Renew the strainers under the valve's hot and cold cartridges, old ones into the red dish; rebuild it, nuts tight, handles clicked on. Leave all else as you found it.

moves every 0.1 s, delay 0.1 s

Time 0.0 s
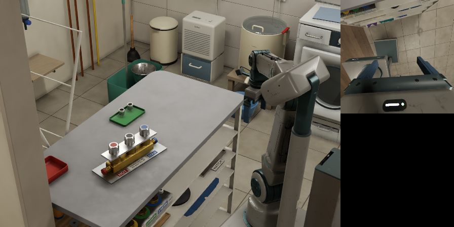C534 R579781669500600501564499577110e588704583

hold
B502500496
B505500485
B511500468
B517499451
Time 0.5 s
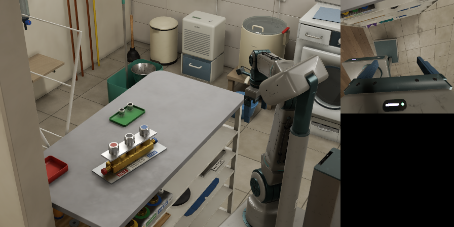C534 R580781670500600501566499575110e588704583

R500500501 B522499438
B524498429
R501500500 B526498425
B527498422
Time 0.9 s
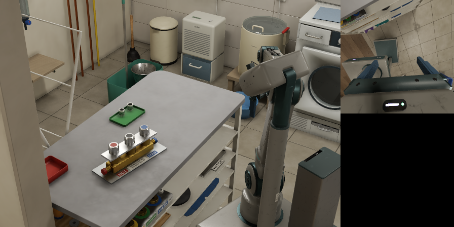C534 R589781678501600501578499563110e582704590

B527498426
B525498430
B521499440
B517499453
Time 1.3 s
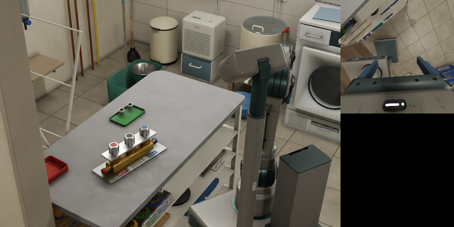C534 R601781684501600501588499547110e577704599

B512499468
B506500483
R499500500 B503500500
B506500516
